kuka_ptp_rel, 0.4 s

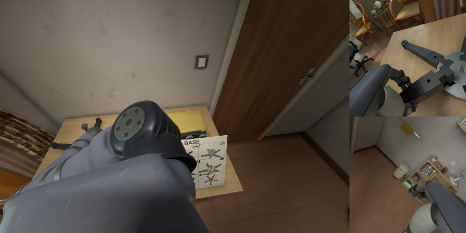R joints -3 124 18 121 101 -55 45, 462 -312 549, 0 0 -100, 100 0 0, 96, tips 15 -12 123, 21 106 124, 4 106 125, -13 107 122, -28 104 102. L joints -64 -2 62 93 33 -85 140, -258 504 86, 4 14 -99, 89 44 10, 26, tips 16 -28 124, 24 -69 125, 7 -69 125, -10 -43 56, -22 -41 51. Torso joints 877. Base. Head 72 48. Camera 74 75 786, 21 63 -74, 95 -32 0

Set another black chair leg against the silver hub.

R: PTP_REL {A1 0.13, A2 -0.07, A3 -0.02, A4 -0.03, A5 0.08, A6 -0.10, A7 -0.11}
L: PTP_REL {A1 2.09, A2 -0.24, A3 1.32, A4 0.32, A5 -2.73, A6 -2.76, A7 -1.55}
L: GRIP(11.2)
